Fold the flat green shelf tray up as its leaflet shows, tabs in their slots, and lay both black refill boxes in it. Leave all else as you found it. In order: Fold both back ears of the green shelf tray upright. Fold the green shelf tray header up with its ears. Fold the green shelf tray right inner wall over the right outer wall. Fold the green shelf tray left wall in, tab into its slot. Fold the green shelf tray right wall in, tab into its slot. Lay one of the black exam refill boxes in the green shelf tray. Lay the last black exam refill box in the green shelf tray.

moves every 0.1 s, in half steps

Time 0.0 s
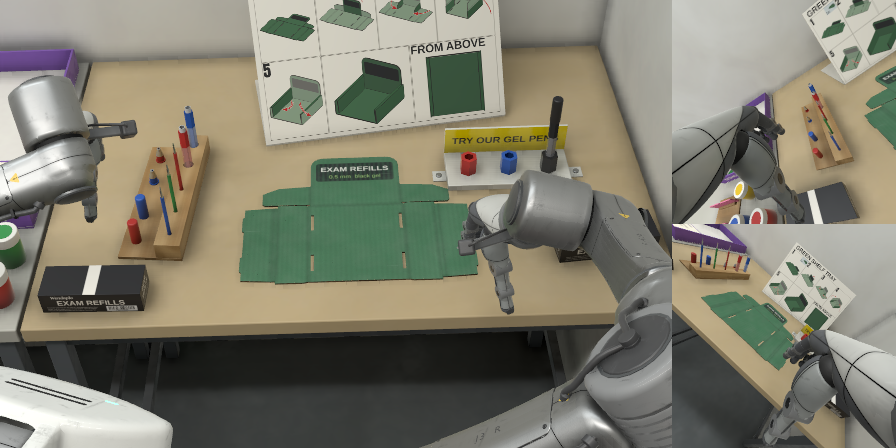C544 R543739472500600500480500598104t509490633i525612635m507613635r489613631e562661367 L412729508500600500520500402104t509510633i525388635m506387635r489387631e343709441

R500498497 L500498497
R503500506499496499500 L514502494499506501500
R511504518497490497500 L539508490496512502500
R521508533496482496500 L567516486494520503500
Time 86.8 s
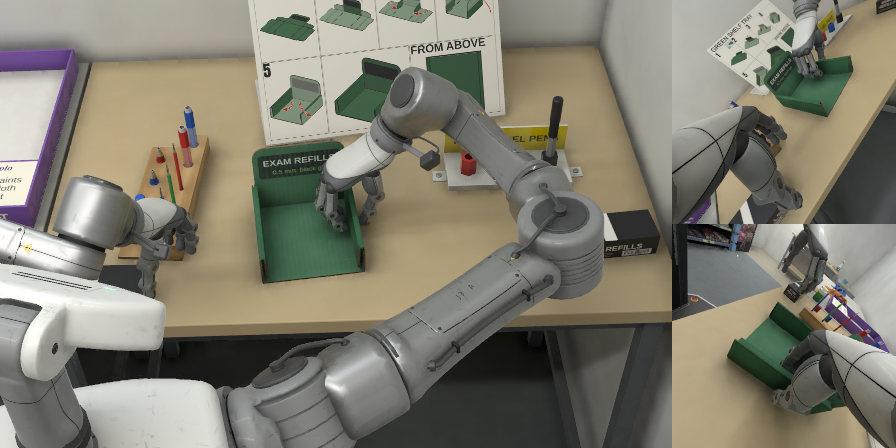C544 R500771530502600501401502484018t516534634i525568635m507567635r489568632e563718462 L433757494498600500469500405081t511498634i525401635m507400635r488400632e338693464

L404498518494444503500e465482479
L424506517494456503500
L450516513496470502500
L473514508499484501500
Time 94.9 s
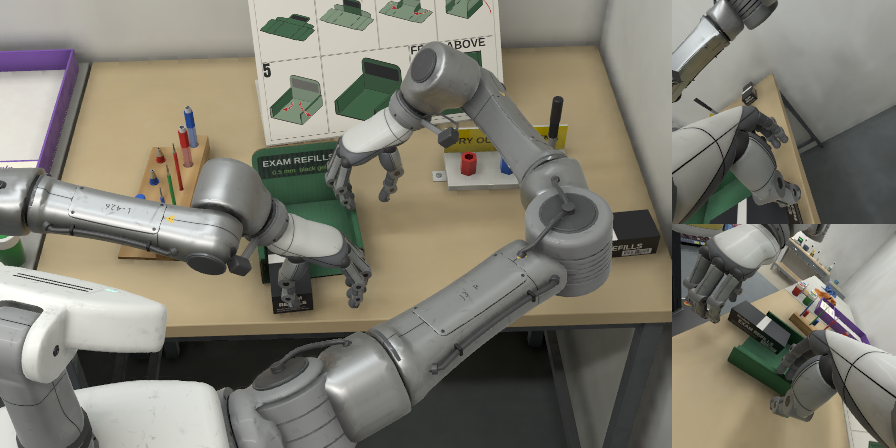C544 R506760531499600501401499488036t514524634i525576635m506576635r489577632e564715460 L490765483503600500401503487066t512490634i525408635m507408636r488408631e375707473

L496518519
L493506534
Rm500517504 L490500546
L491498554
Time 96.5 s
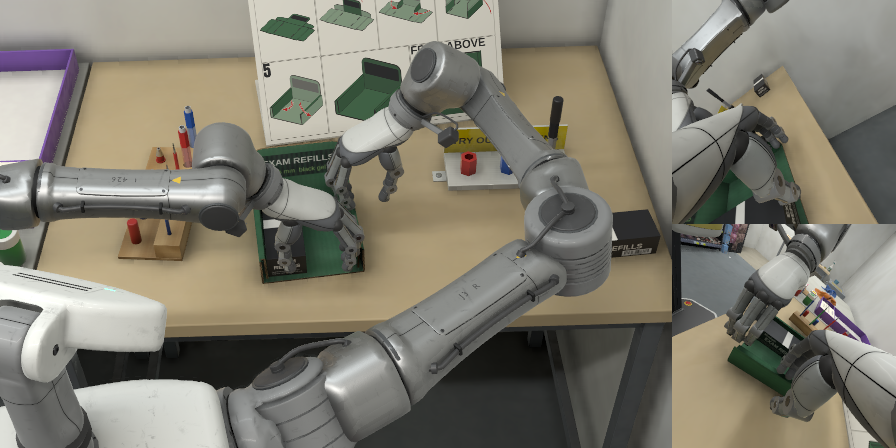C544 R506760531499600501401499488036t514524634i525577635m506577635r489577632e564715460 L488763500503600501401503487065t512489635i525408635m505407635r488408631e376708473

Lm501501500
Lt500501500
hold
L499498499
Rm501518505
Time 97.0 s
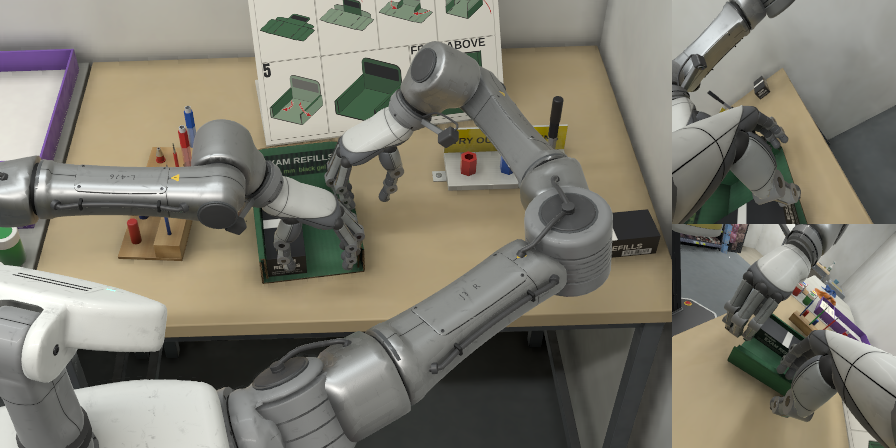C544 R506760531499600501401499488036t514524634i525577635m507577635r489577632e564715460 L488762499503600500401503487066t512490634i525408635m506408635r488408631e376708473

R497506497t500497500i500503500m501522504r500503500 Lt501496500i500503500m500504500r500504500
R497496497t499493500i500508500m500526503r500507500 Lt501493500i500507500m500507500r500507500
R508484494499506499500t498490500i499511500m500529501r500510500 L496492502t502490500i500510500m500510500r500510500
R531472490499518499500t498489500i500511500m500524498r500511500 L493476505t502489500i500511500m500511500r500511500
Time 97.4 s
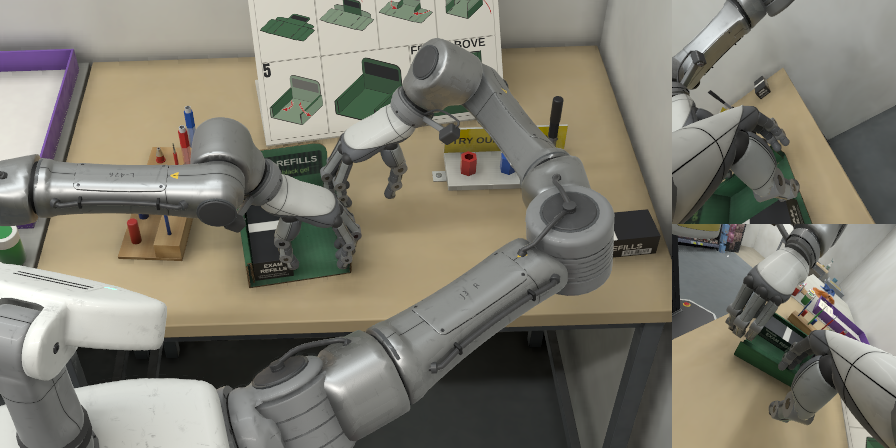C544 R507758531499600500400499492063t513517634i525587636m507604638r489586632e565714460 L487761500503600500401503487050t513482634i525417636m506416636r488416631e376707473

R560472482501532499500t498489500i500510500m500504498r500511500 L482470513t500499500i500501500m500501500r500506500
R588486475501548501500t498489499i500509499m500494498r500511500 L466478525t500493499i500504499m500502499r500505500
R604500473501558501500t499491500i500508500r500509500 L455490537500498503500t500501500i500503500m500503500r500501500
R607508476501560501500m500495500 L452496543t501497500i500505500r500502500e479502499
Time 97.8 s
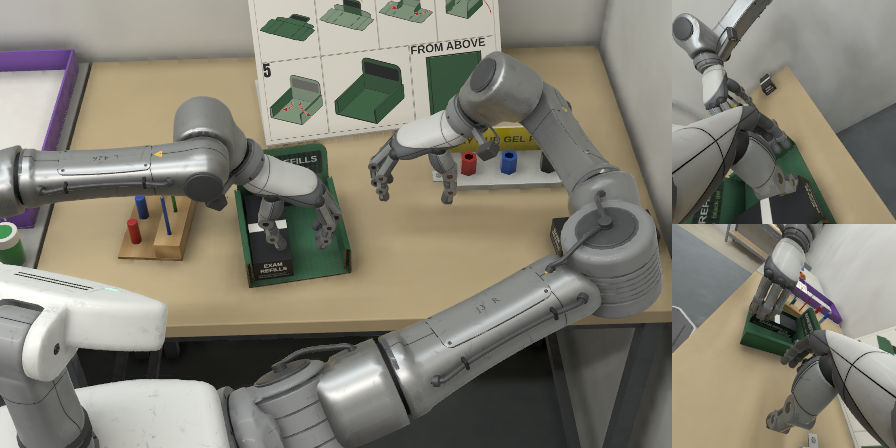C544 R527756526499600501404499528080t511504634i525598635m507601635r489599632e572704442 L480757507502600500401502486040t514477634i525422635m506421635r488422631e372706473

R604508476503560500500m500498500 L452500543t500499500i500501500m501500500
R601506476503560500500t500499500 L452500543t501489498i500505499m500502499
R600504478503558500500 L452498543500498503500t500499500i500501500m500501500
R600504478503558500500 L452496543t500497500i500502500m500502500
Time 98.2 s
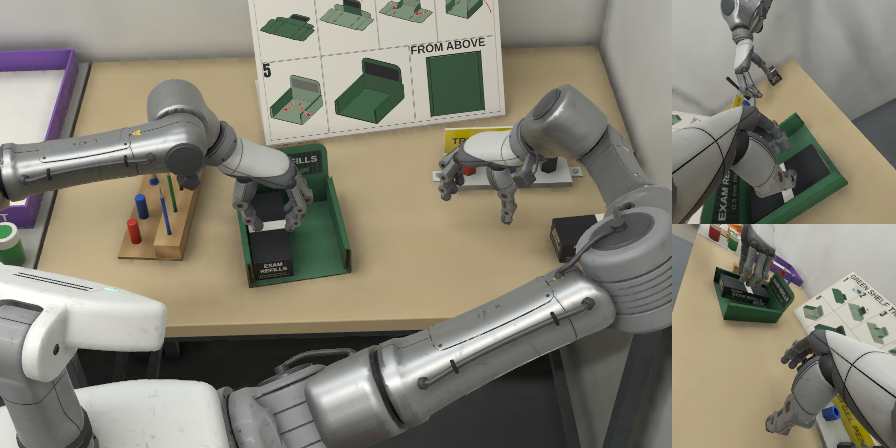C544 R549758523499600503426497567081t511502634i525599636m507600635r489600632e573689425 L470757517501600500401501486032t515472633i525425635m506423635r488423631e367708473

R598502479503560500500e491460451 L452494543t499504501i500498500
R595498479504560498500 L452492543500500503500i500499500
R593496482504560498500 L456500538500498503500
R593498482503558497500 L462512533
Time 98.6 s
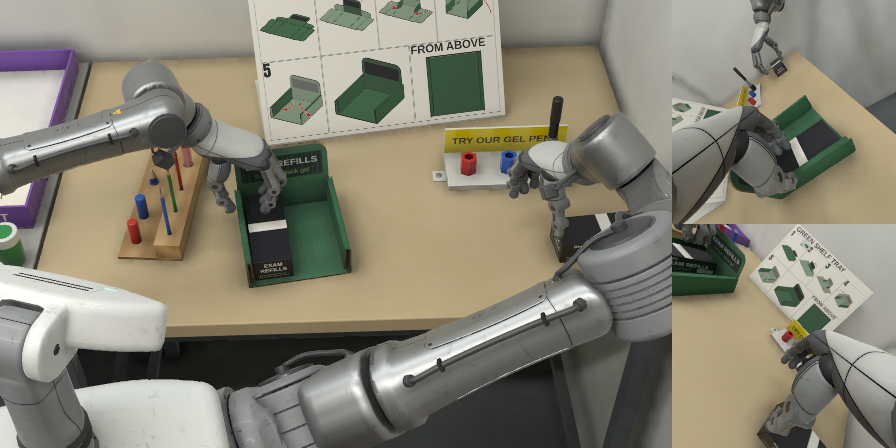C544 R571758519501600505463496593081t511502634i525599636m507600635r489600632e570680414 L460757526500600500401500485035t514475634i525424635m507423635r488423631e364710473

R579502486503550497500 L474522522e499512501
R553510490501538499500 L490526510
R531512493501522499500 L501520501
R511508497501508499500 L503510497
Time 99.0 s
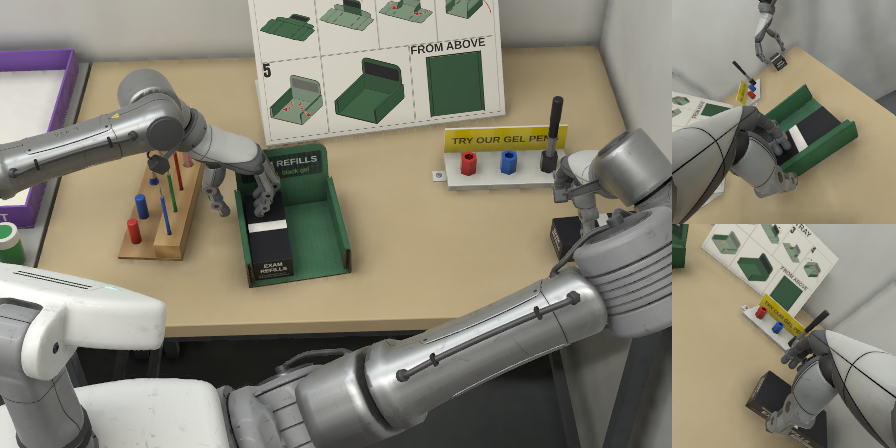C544 R582760517502600506487495599081t511502634i525599636m507600635r489600632e569676412 L458762528500600500401500485036t514475634i525424635m507423635r488423631e363712473

hold
hold
hold
hold
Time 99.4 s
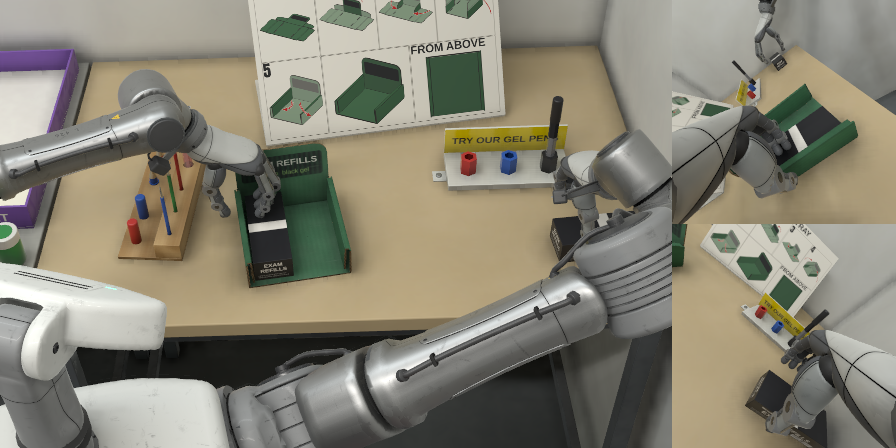C544 R582760517503600506487495599081t511502634i525599636m507600635r489600632e569677412 L458762528500600500401500485036t514475634i525424635m507423635r488423631e363712473

R499520499i500499500m500498500r500499500 L500482497
R500542500499498499500t501503500i500496500m500495500r500496500 L497466497
R499544499 L488470492500498500500
R499534499i500496500m500495500r500496500 L478484485500496500500
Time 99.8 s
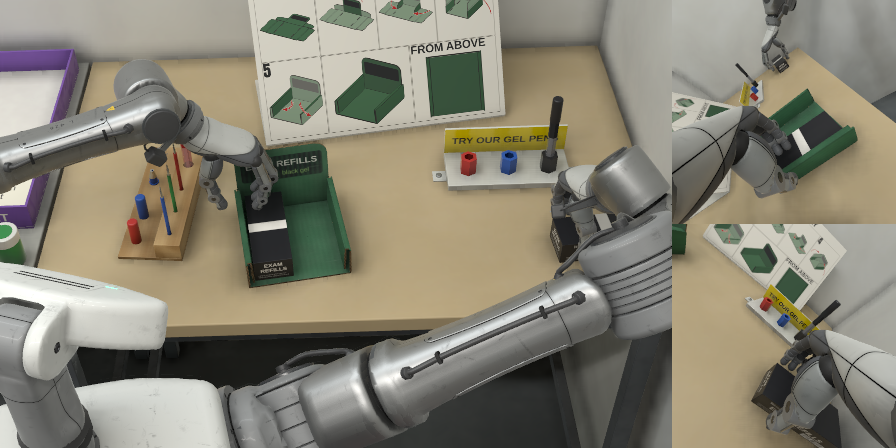C544 R582768518503600505486496599075t511505634i525596636m507595635r489596632e570680414 L457758527500600500401500484036t514475634i525424635m507423635r488423631e362710473

R497518497t501503500i500496500m500495500r500496500 L468496481500494500500
R498504496t501503500i500496500m500495500r500496500 L467504483
Rt501504500i500496500m500495500r500496500 L480510489500498500500
Rt501504500i500496500m500495500r500496500 L494514495
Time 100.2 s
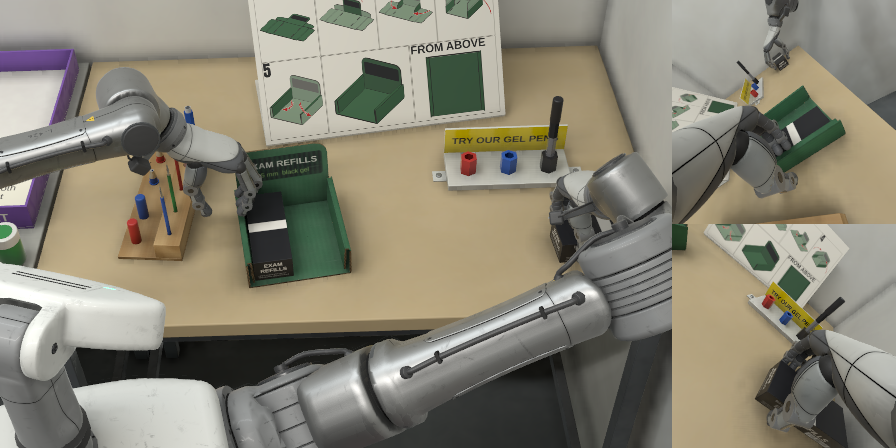C544 R582769518503600505486496599066t512508634i525591636m507589635r489592632e571681415 L452759525500600500402500481036t514475634i525424635m507423635r488423631e355710472

Rt501504500i500495500m500495500r500495500 L500514497
Rt501504500i500496500m500495500r500495500 L500512497
R499498499t501504500i500495500m500495500r500495500 L500512497
Rt501504500i500495500m500495500r500495500 L501516499i500498501
